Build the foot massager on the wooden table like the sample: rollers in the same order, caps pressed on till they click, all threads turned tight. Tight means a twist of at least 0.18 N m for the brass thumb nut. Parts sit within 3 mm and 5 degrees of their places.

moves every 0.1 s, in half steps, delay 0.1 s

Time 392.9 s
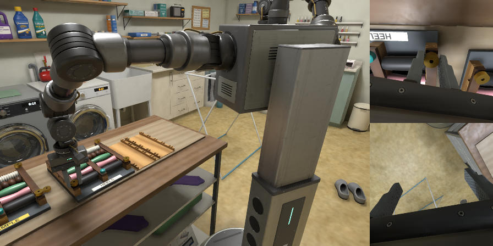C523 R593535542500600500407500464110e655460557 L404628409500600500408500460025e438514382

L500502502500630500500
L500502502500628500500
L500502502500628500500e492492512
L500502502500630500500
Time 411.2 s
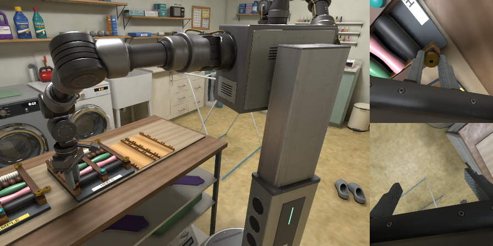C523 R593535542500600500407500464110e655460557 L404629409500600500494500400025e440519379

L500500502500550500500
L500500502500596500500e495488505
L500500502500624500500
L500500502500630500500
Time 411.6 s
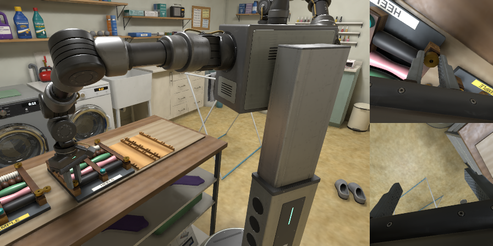C523 R593535542500600500407500464110e655460557 L404629409500600500444500417025e439517380

L500500502500632500500
L500500502500632500500e492484512
L500500502500630500500
L500500502500630500500
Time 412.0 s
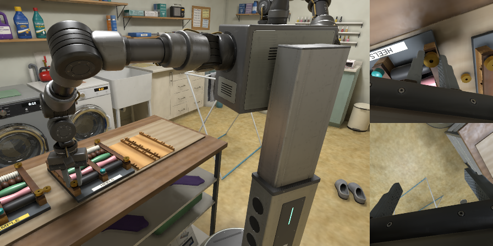C523 R593535542500600500407500463110e655460557 L404629408500600500400500492025e437513382

L500500502500632500500
L500500502500632500500e494490509
L500500502500630500500
L500500502500630500500
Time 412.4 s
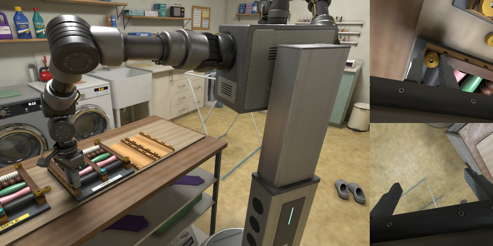C523 R593535542500600500407500464110e655460557 L404629409500600500432500573025e436511385

L502500502500630500500
L502498502500632500500
L502498502500630500500e496492509
L502498502500630500500
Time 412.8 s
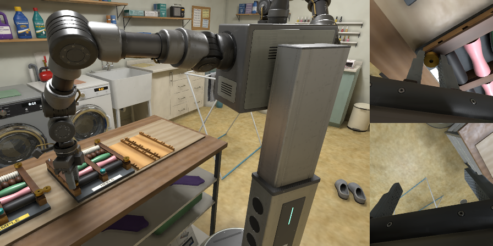C523 R593535542500600500407500464110e655460557 L404629409500600500515500599025e434508388

L502498502500630500500
L502498502500632500500
L502498502500630500500
L502498500500630500500e496494509
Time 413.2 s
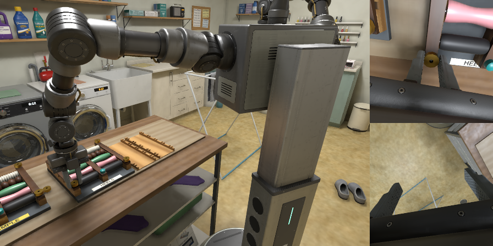C523 R593535542500600500407500464110e655460557 L404629409500600500586500550025e433506391

L502498500500630500500
L500498500500630500500
L500498500500632500500
L500498500500624500500e496496509
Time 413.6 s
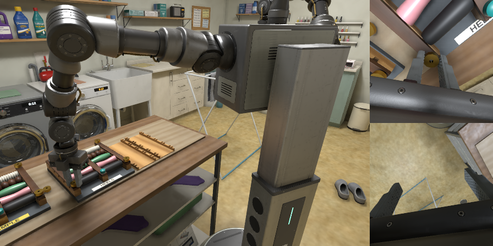C523 R593535542500600500407500464110e655460557 L404629409500600500593500464025e432504393

L500498500500594500500
L500498500500558500510
L500498500500526500506
hold
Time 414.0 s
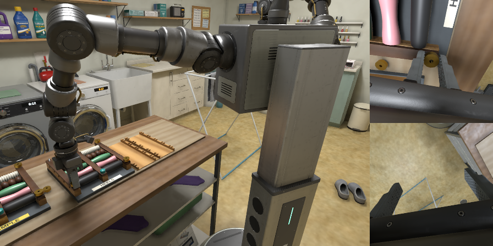C523 R593535542500600500407500464110e655460557 L404629409500600500567500426026e431504394

L500498500500502500500
hold
hold
L500500500500452500500
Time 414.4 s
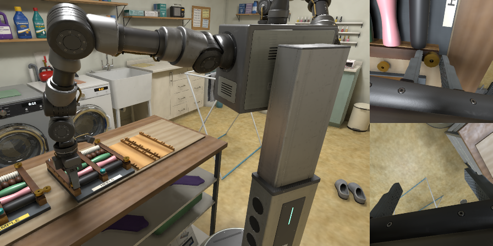C523 R593535542500600500407500464110e655460557 L404628409500600500566500425031e431504394

L500500500500404500500
L500500500500380500500
L502500500500376500500e507510484
L502500500500378500500
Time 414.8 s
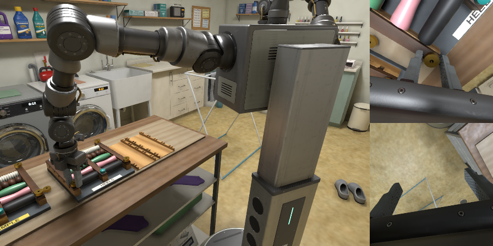C523 R593535542500600500407500464110e655460557 L404629409500600500599500487031e432505392

L500500500500378500500
L500500498500378500500
L500500500500376500500
L502498502500378500500e509508484
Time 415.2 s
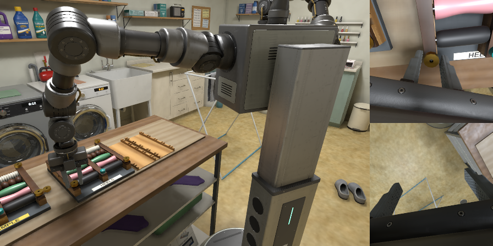C523 R593535542500600500407500464110e655460557 L404629409500600500575500566031e433506390

L502498500500376500500
L500498500500376500500
L500500498500376500500
L500500500500378500500e506512489
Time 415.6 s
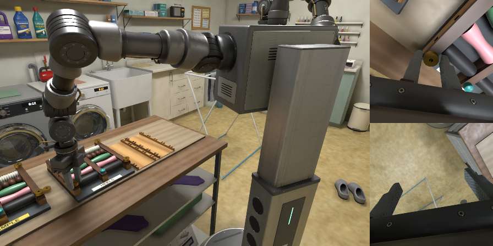C523 R593535542500600500407500464110e655460557 L404628409500600500500500600031e434508388

L500500502500378500500
L500500502500376500500
L500500500500376500500e507512486
L500500500500378500500
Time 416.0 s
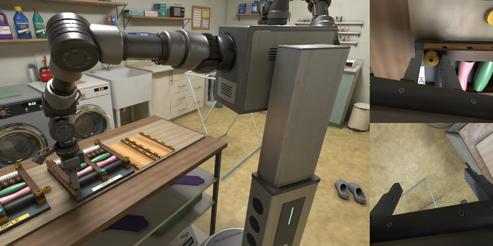C523 R593535542500600500407500464110e655461557 L404629409500600500425500566031e436510385

L500500500500378500500
L500500500500378498500e507516486
L500500500500376500500
L500500500500378500500
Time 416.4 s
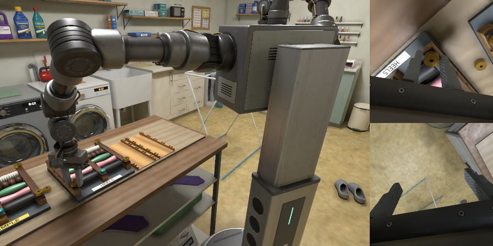C523 R593535542500600500407500464110e655460557 L404629409500600500401500488031e437514382

L502500498500384500500
L500498500500420500500
L500498500500458500482
L500500500500486500500
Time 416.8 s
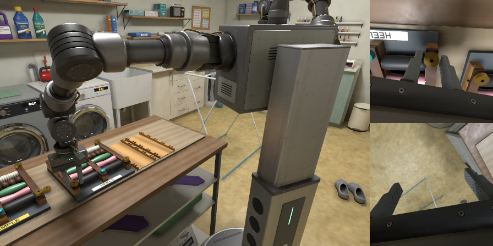C523 R593535542500600500407500464110e655460557 L404628409500600500424500435031e438515381

L500500500
hold
L502500500500508500500
L502500500500546500500e500500500
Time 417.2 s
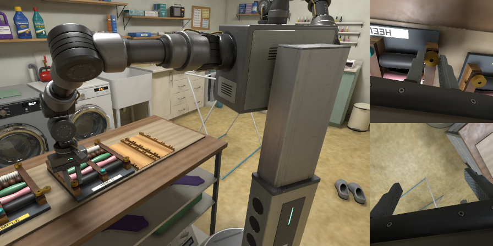C523 R593535542500600500407500464110e655460557 L404628409500600500424500435025e438515381

L502500500500590500500
L500500500500616500500
L500500500500620500500
L500500500500620500500e492490512
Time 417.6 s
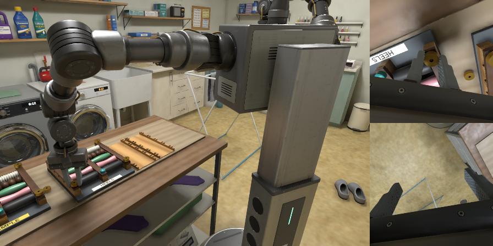C523 R593535542500600500407500464110e655460557 L404628409500600500401500489025e437513382

L500500500500620500500
L500500500500622500500
L500500500500622500500
L500500500500622500500e494490511
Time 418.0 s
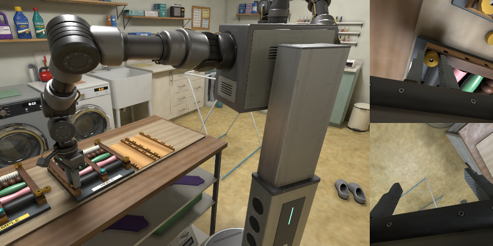C523 R593535542500600500407500464110e655460557 L404628409500600500425500566025e436511385

L500500500500620500500
L500500500500622500500
L500500500500622502500
L500500500500622502500e496490509
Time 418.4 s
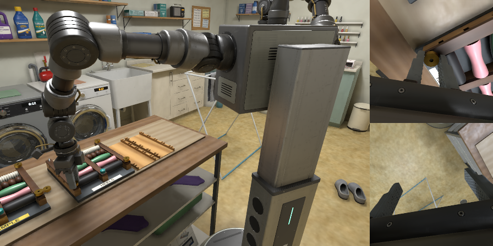C523 R593535542500600500407500464110e655460557 L404629409500600500509500600025e434508388

L500500502500620500500
L500500502500622500500
L500500502500622500500
L500500502500622500500e497492507
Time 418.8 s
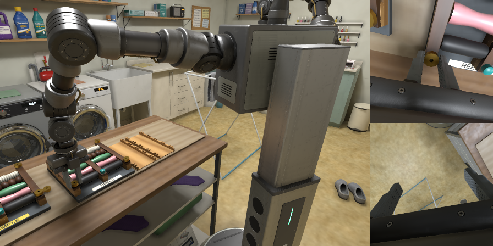C523 R593535542500600500407500464110e655460557 L404629409500600500579500561025e433506390

L500500502500624500500
L500500500500620500500
L502500500500616500500
L502500500500584500500
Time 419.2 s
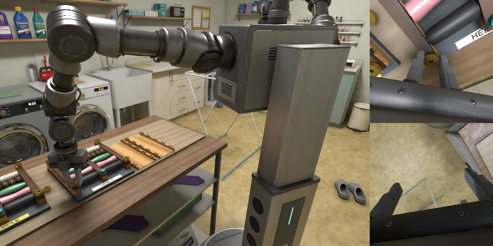C523 R593535542500600500407500464110e655460557 L404629409500600500600500493026e432505392

L500500500502546500500
hold
L500500498500504500500
hold
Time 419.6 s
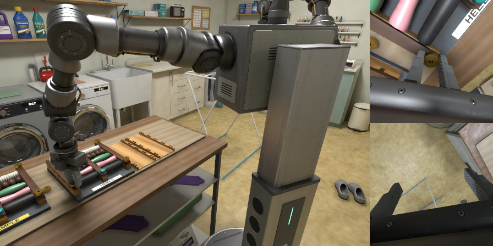C523 R593535542500600500407500464110e655460557 L404629409500600501593500464025e432504393

hold
L500500500500500500510
L500500500500500500508
hold
hold
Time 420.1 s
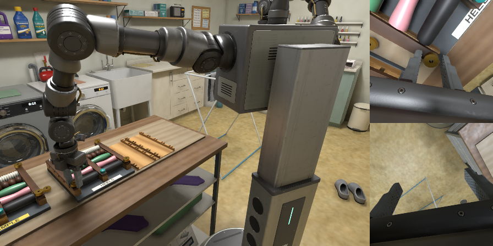C523 R593535542500600500407500464110e655460557 L404629409500600500593500464035e432504393

L500498500
hold
hold
hold
L500484500
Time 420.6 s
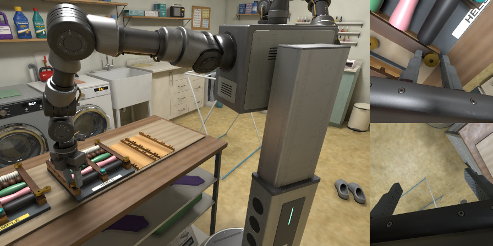C523 R593535542500600500407500464110e655460557 L404628409500600500593500464033e432504393

L498472500500496500507
L480472504500474500500e508494488
L463484510500450500500
L455494509500426500500
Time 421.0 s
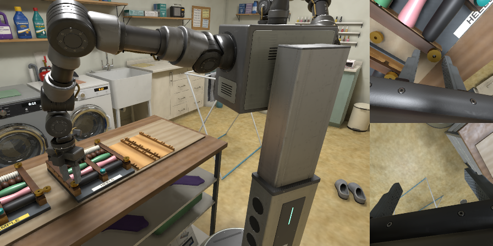C523 R594535542500600500407500464110e655460557 L400624410500600501598500479040e433503392

L457498509500412500500
L461500508500406500500
L463498508500406500500
L465498507500404500500
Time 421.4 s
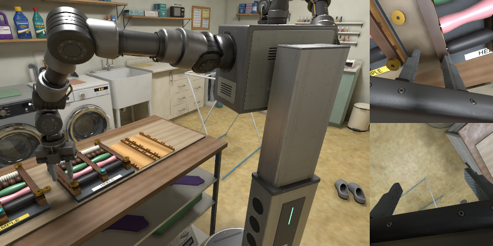C523 R593535542500600500407500464110e655460557 L392624411500600500591500540040e431507393

L463498508500402500500
L463500510500404500500
L461500508498404500500
L463502508498404500500
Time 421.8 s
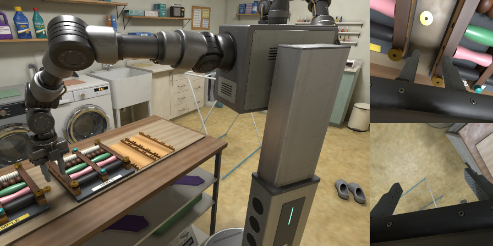C523 R593535542500600500407500464110e655460557 L385623413500600500547500589040e429512396

L463502508500404500500
L463500510500404500500
L463500508500406500500
L465504507500408500500
